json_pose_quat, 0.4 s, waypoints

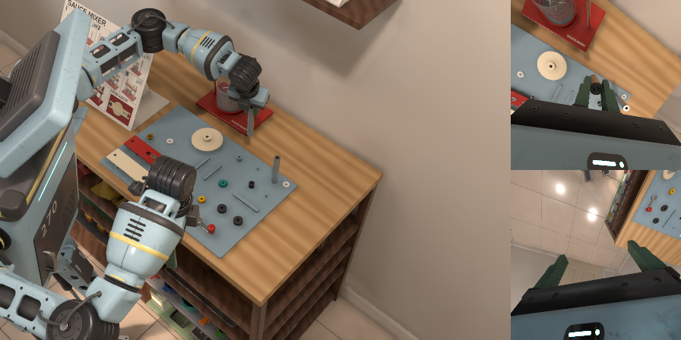R 418 -112 398, 0 1 -100, 0 100 1, 110. L 491 486 212, 8 30 -95, 97 -24 1, 19. Base. Camera 626 -758 1450, -6 63 -77, 99 15 5
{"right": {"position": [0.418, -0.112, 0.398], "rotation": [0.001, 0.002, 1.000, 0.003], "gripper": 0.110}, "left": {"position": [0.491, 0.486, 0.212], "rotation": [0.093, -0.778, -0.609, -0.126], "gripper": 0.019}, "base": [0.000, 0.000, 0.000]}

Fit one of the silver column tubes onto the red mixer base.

{"left": {"position": [0.417, 0.599, 0.263], "rotation": [0.112, -0.666, -0.730, -0.104], "gripper": 0.011}}
